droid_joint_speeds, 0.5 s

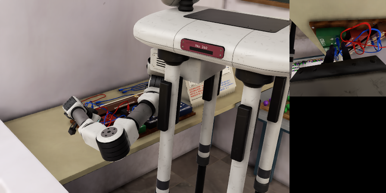R joints -104 81 102 130 65 66 -111, 532 68 894, 5 -68 -73, 100 7 1, 23. Torso joints 672. Base. Camera -440 1020 1676, 55 -72 -42, -79 -61 3

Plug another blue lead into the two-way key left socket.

[0.46, 0.49, -0.35, -0.09, 0.05, 0.17, -0.35, 0.79, 0.000, 0.000, 0.000, 0.000]
